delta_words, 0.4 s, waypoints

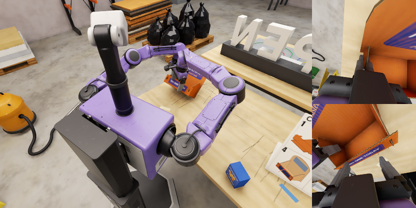R 94 657 829, -17 97 18, 31 22 -92, 89. L 87 716 957, -15 98 -13, 70 1 -71, 7. Base. Camera 790, -4 71 70, 100 5 0

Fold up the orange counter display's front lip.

R right 5 down 9 away 2 tipnear 1 cw 1 open 1 L up 3 near 2 tipnear 1 cw 1 close 7 B500500500
